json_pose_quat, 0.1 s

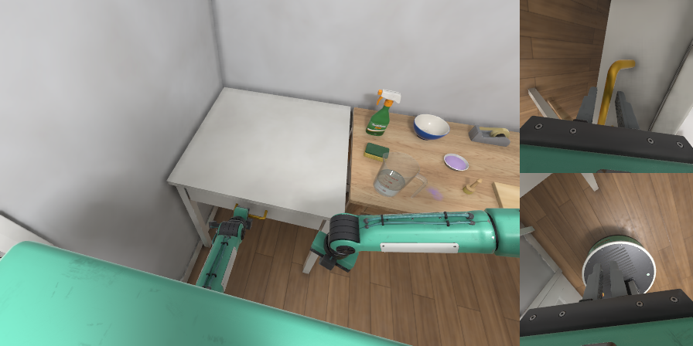R 401 -114 841, 0 1 -100, -33 -95 0, 12. L 584 190 671, 72 -1 -69, 69 0 72, 29. Base. Head 14 52. Camera 128 17 1575, 59 15 -79, 24 -97 0
{"right": {"position": [0.401, -0.114, 0.841], "rotation": [0.002, -0.986, 0.165, 0.003], "gripper": 0.012}, "left": {"position": [0.584, 0.190, 0.671], "rotation": [0.281, 0.653, 0.648, 0.274], "gripper": 0.029}, "base": [0.000, 0.000, 0.000], "head": [0.244, 0.908]}

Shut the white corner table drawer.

{"right": {"position": [0.400, -0.114, 0.841], "rotation": [0.002, -0.986, 0.165, 0.002]}, "left": {"position": [0.582, 0.190, 0.673], "rotation": [0.281, 0.652, 0.648, 0.274]}}
